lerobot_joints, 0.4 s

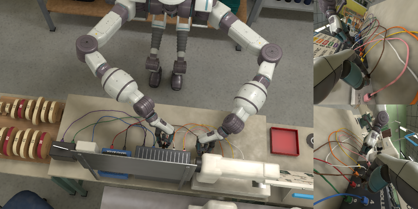R joints 136 28 -99 85 89 -33 -33, 937 63 124, 59 2 -81, 10 99 9, 2, tips 20 42 154, 24 73 156, 8 56 79. L joints 130 54 -98 82 123 -36 -83, 936 278 52, 58 -3 -81, -10 99 -11, 2, tips 20 -42 153, 25 -73 155, 9 -56 79. Torso joints 274. Base. Camera 1466 73 1757, -42 -4 -91, -13 99 1
{"right_j1.pos": 136.2, "right_j2.pos": 27.7, "right_j3.pos": -99.4, "right_j4.pos": 84.6, "right_j5.pos": 88.6, "right_j6.pos": -32.8, "right_j7.pos": -33.5, "right_grip.pos": 1, "right_thumb_x.pos": 20.3, "right_thumb_y.pos": 42.5, "right_thumb_z.pos": 153.5, "right_index_x.pos": 24.3, "right_index_y.pos": 73.3, "right_index_z.pos": 155.7, "right_middle_x.pos": 8.5, "right_middle_y.pos": 55.9, "right_middle_z.pos": 78.5, "left_j1.pos": 129.6, "left_j2.pos": 54.1, "left_j3.pos": -98.4, "left_j4.pos": 82.5, "left_j5.pos": 123.2, "left_j6.pos": -36.5, "left_j7.pos": -83.5, "left_grip.pos": 2, "left_thumb_x.pos": 20.2, "left_thumb_y.pos": -41.5, "left_thumb_z.pos": 153.1, "left_index_x.pos": 24.8, "left_index_y.pos": -72.6, "left_index_z.pos": 154.9, "left_middle_x.pos": 9.1, "left_middle_y.pos": -55.9, "left_middle_z.pos": 78.6, "t1.pos": 274.2, "forward.pos": 0.0, "left.pos": 0.0, "turn_left.pos": 0.0}

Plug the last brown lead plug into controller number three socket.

{"right_j1.pos": 137.1, "right_j2.pos": 27.0, "right_j3.pos": -101.1, "right_j4.pos": 84.3, "right_j5.pos": 84.4, "right_j6.pos": -31.0, "right_j7.pos": -29.5, "right_grip.pos": 0, "right_thumb_x.pos": 22.8, "right_thumb_y.pos": 54.9, "right_thumb_z.pos": 150.5, "right_index_x.pos": 25.4, "right_index_y.pos": 61.3, "right_index_z.pos": 151.7, "right_middle_x.pos": 8.4, "right_middle_y.pos": 55.9, "right_middle_z.pos": 79.3, "left_j1.pos": 128.7, "left_j2.pos": 53.1, "left_j3.pos": -97.1, "left_j4.pos": 80.3, "left_j5.pos": 124.3, "left_j6.pos": -37.1, "left_j7.pos": -84.9, "left_grip.pos": 0, "left_thumb_x.pos": 21.0, "left_thumb_y.pos": -50.1, "left_thumb_z.pos": 150.3, "left_index_x.pos": 26.0, "left_index_y.pos": -63.7, "left_index_z.pos": 152.1, "left_middle_x.pos": 9.1, "left_middle_y.pos": -56.1, "left_middle_z.pos": 79.2, "t1.pos": 272.8, "forward.pos": -0.1, "left.pos": 0.0, "turn_left.pos": 0.0}
